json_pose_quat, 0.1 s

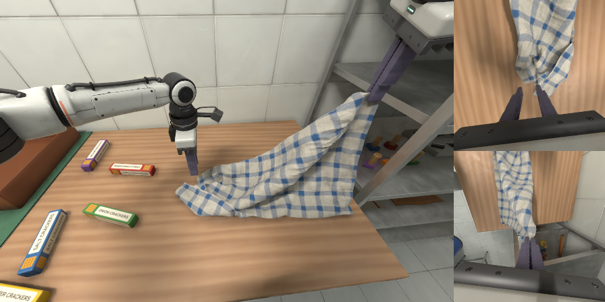R 469 -365 341, 20 -20 -96, 95 -20 24, 2. L 532 59 85, 1 0 -100, -100 -3 -1, 36. Base. Head -6 43. Camera 152 -9 499, 73 -8 -68, -11 -99 0
{"right": {"position": [0.469, -0.365, 0.341], "rotation": [0.144, 0.774, 0.617, 0.015], "gripper": 0.002}, "left": {"position": [0.532, 0.059, 0.085], "rotation": [0.003, -0.718, 0.696, -0.002], "gripper": 0.036}, "base": [0.000, 0.000, 0.000], "head": [-0.106, 0.750]}

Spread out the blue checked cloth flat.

{"right": {"rotation": [0.145, 0.774, 0.617, 0.016], "gripper": 0.000}, "left": {"position": [0.525, 0.068, 0.081], "rotation": [0.000, -0.661, 0.750, 0.001]}}
